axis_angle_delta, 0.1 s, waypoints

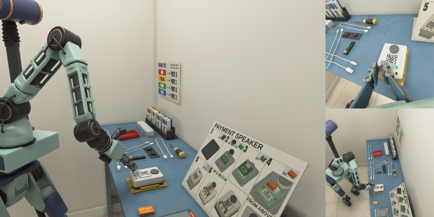R 499 128 904, 25 65 -72, 93 -36 0, 11. Base. Camera 898 -672 1348, -30 93 -22, 95 31 0

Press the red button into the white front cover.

position: -0.1 0.2 -0.5; gripper: 0.0
base: 0.0 0.0 0.0
